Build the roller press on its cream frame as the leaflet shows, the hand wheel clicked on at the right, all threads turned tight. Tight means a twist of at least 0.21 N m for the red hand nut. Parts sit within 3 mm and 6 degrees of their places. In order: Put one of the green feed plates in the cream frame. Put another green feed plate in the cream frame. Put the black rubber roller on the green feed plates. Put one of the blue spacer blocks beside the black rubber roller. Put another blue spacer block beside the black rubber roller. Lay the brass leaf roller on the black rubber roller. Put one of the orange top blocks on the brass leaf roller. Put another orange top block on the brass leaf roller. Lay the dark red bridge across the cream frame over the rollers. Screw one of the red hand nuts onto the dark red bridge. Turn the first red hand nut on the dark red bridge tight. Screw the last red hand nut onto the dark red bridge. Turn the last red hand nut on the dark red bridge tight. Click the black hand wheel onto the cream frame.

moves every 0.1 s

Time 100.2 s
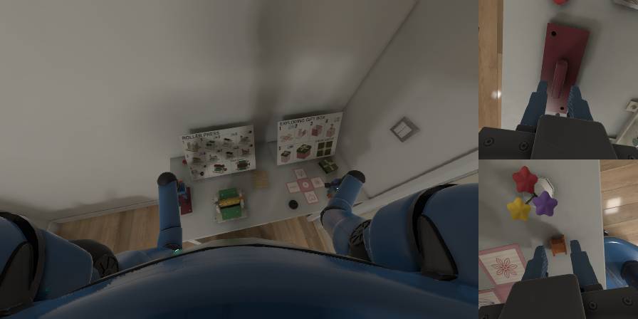C558 R634731332500600500516500401034e580644279 L417722327500600500597500524030e440654250

R500512500
R500507500
hold
hold
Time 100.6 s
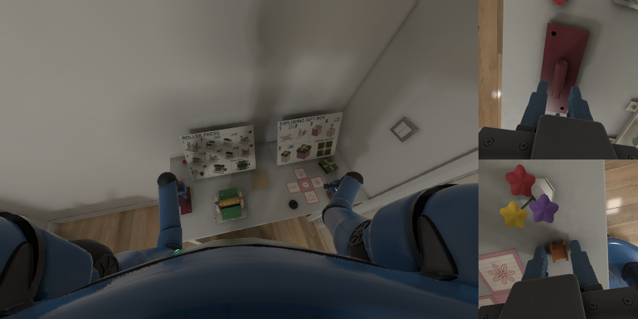C558 R634734332501600500516500401034e581643280 L417722327500600500597500524030e440654250

R499499499500500500466
hold
R500500500
hold
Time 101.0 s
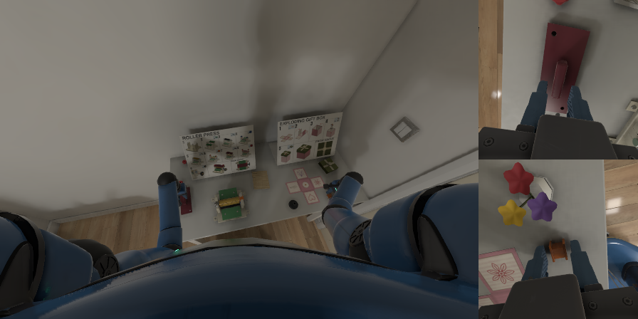C558 R634734332501600500516500401033e581643280 L417722327500600500597500524030e440654251

hold
hold
hold
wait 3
R499491500
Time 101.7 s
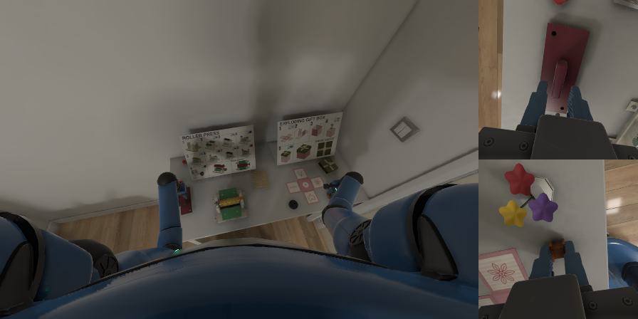C558 R634734332501600500516500401020e581643280 L417722327500600500597500524030e440654251

R498480500
R491470499500498500500
R480466497499494501500
R465471496499490501500
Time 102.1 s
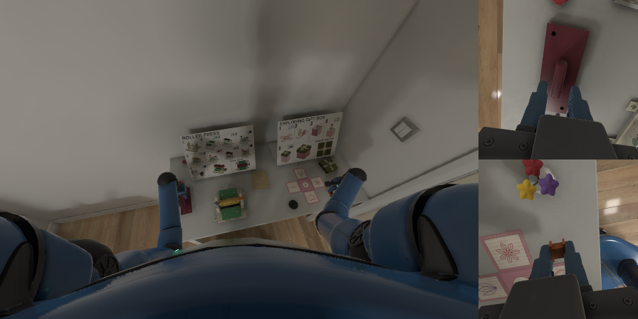C558 R629722332500600500520500402020e574647275 L417722327500600500597500524030e440654250

R452479495500487500500
R443486494500485500500
R441490493500483501500
R440492493499483501500
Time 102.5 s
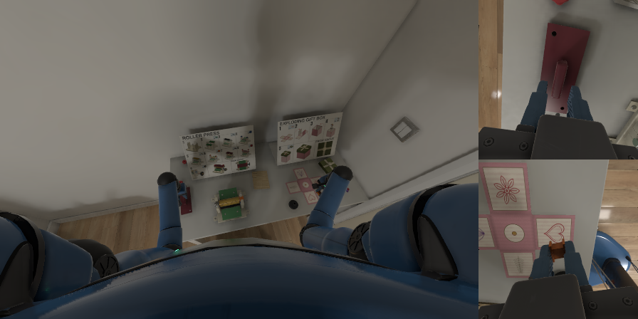C558 R606714329501600500542500409020e560653264 L417723327500600500597500524030e440654251

R440492494499483501500
R440492494500483501500
R440492493500483501500
R440492493500483501500
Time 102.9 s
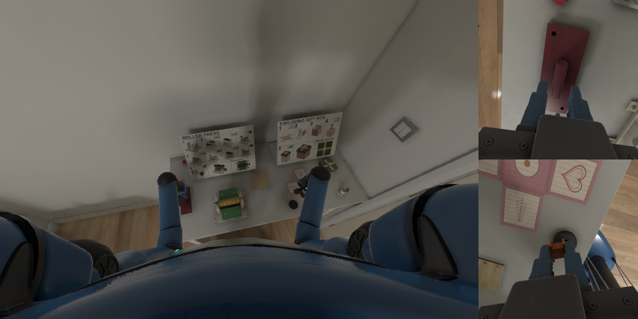C558 R580711327501600500563499423020e551654252 L417722327500600500597500524030e440654250

R440492493500484501500
R440493493500484501500
R440493494500483501500
R440492494500483501500
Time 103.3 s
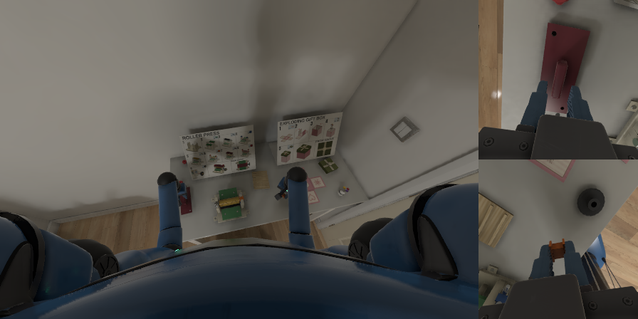C558 R554707324501600500581499441020e550654244 L417722327500600500597500524030e440654251

R440492494499483501500
R440492494499483501500
R440491494500483501500
R440491494500483502500
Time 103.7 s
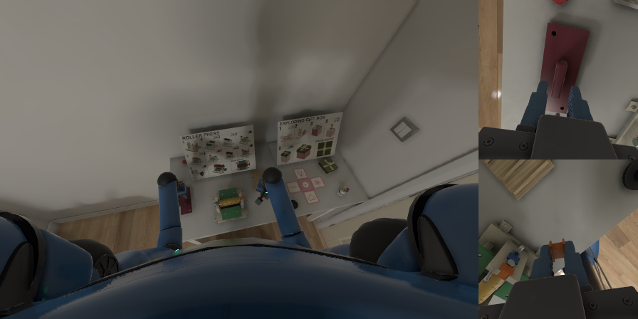C558 R527703321501600500593499463020e551654246 L417722327500600500597500524030e440654251

R440492494499484502500
R440492494499484501500
R439491494500483501500
R439491494500483501500
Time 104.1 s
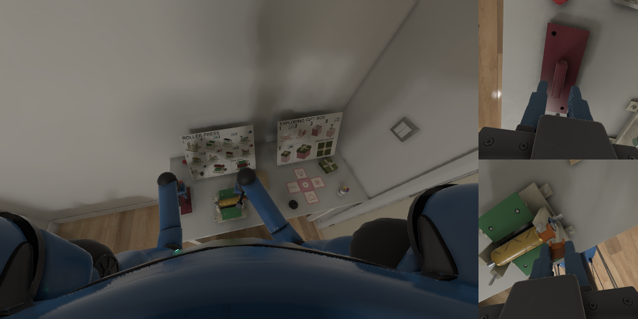C558 R501699319500600500599500488020e547654254 L417722327500600500597500524030e440654250

R440492494500483501500
R441492494500484501500
R446495494499485501500
R457505495499488501500
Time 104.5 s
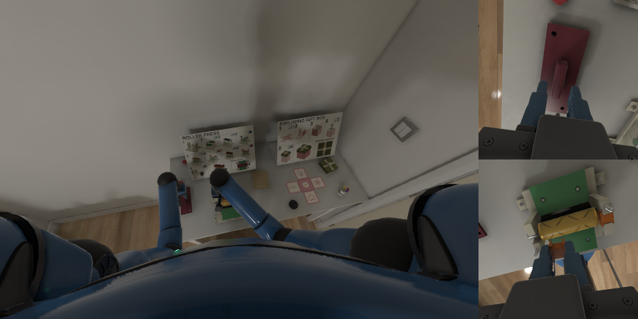C558 R476697316500600500599500512020e535652264 L417722327500600500597500524030e440654251

R470516497500492501500
R484519498500495501500
R494517499
R499510500
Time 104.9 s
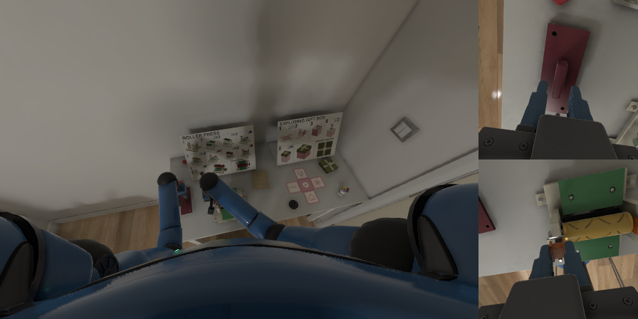C558 R468704315499600499598501520020e530651266 L417723327500600500597500524030e441654250

hold
hold
R500500500
R500501500
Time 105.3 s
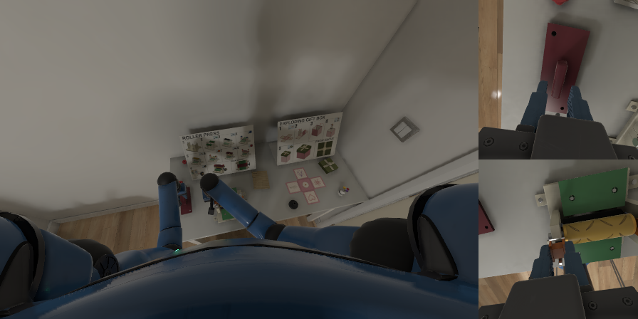C558 R468705315499600499598501520020e531651266 L417722327500600500597500524030e440654251

R500502500
R500504499501500499500
R500504499
R499504499
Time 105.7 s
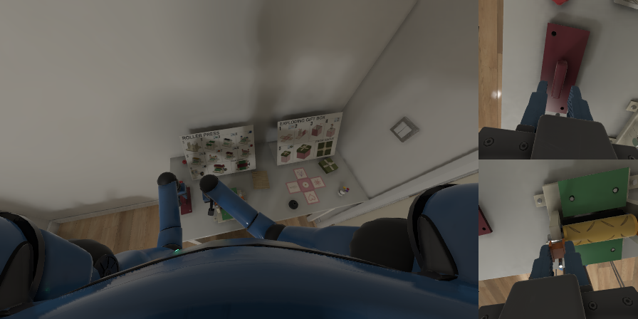C558 R468706315500600500598500520020e530651265 L417722327500600500597500524030e440654250

R499505500
R500505500
R500504500
R500504500
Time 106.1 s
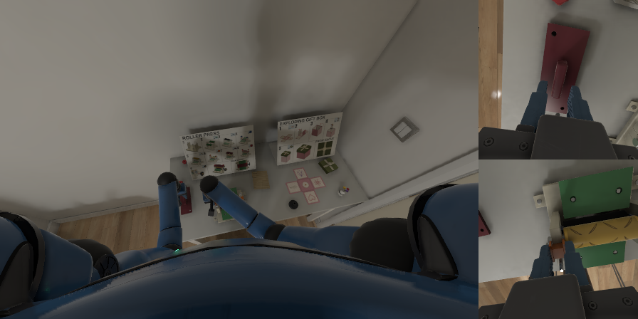C558 R468709315500600500598500520020e530651265 L417722327500600500597500524030e440654250

R500505500
R500505500
R500505500
R500504500
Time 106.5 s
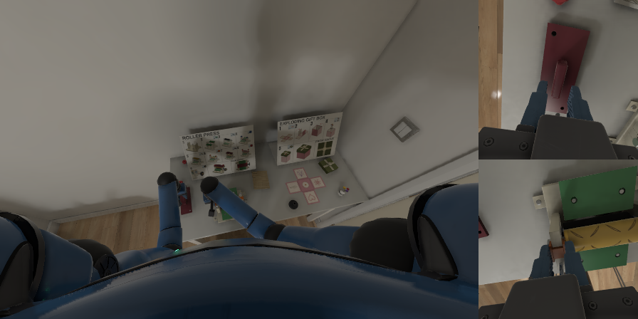C558 R468711315500600500598500520020e530651266 L417722327500600500597500524030e440654251

R500504500
R500504500
hold
hold
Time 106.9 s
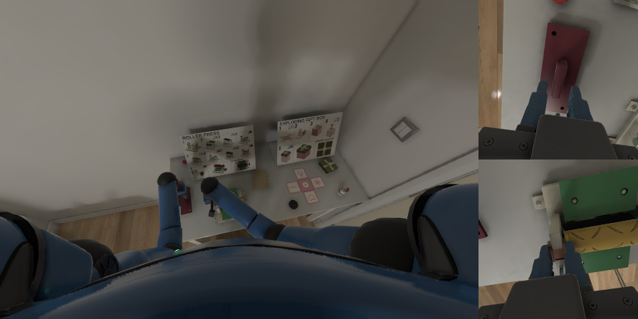C558 R467712315500600500598500520020e530651266 L417722327500600500597500524030e440654251

L501508500
L501516500499500500500
L501518500
L501516500
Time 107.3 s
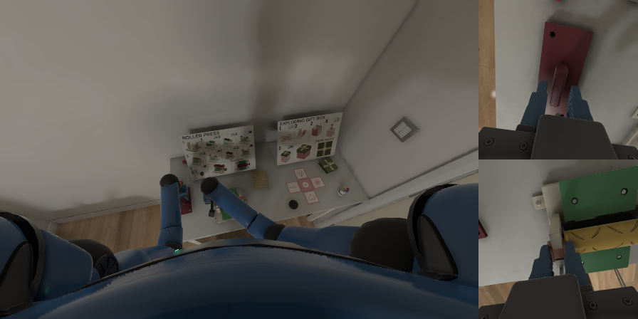C558 R467712315500600500598500520020e530651266 L418729327500600499597500524030e440654252

L500515500
L500513500
L500507500
hold
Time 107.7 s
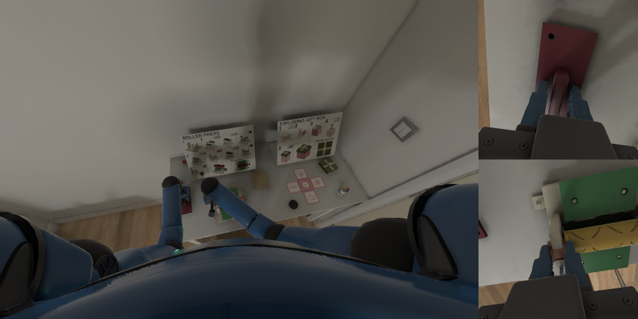C558 R467712315500600500598500520020e530651266 L418733327500600500597500524030e440654253

hold
R500501500500500500510 L500500499500501500470
R500501500500500500508
hold
hold
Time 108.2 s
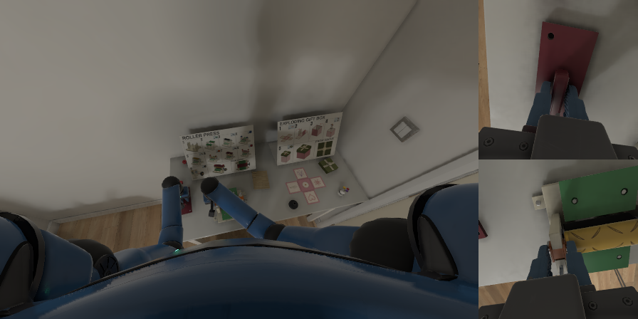C558 R467712315500600500598500520028e530651266 L418733327500600500597500524016e440654253

hold
hold
hold
hold
R501491499 L501491500
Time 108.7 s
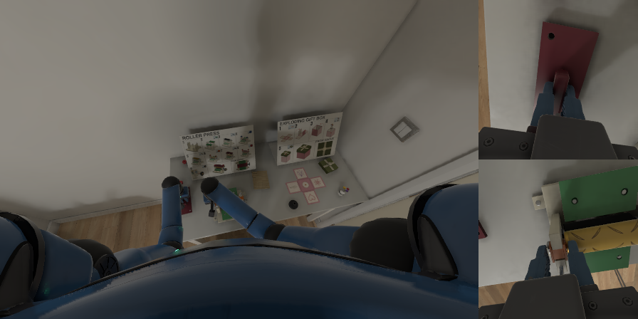C558 R468712315500600500598500520028e530651266 L418733326500600499597500524015e440654253

R502481498 L502481500500501500500
R507474494 L508468500500505500500
R516473489 L517459498500511500500
R528484480 L531459496500521500500
